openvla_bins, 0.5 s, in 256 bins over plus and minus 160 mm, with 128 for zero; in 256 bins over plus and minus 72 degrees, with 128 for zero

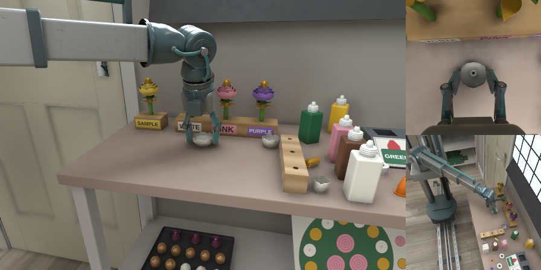R 0 4 655, 8 80 60, 97 7 -22, 55. Base. Camera 1077, -1 -92 -38

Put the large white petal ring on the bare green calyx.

121 93 124 128 129 128 120 128 128 128
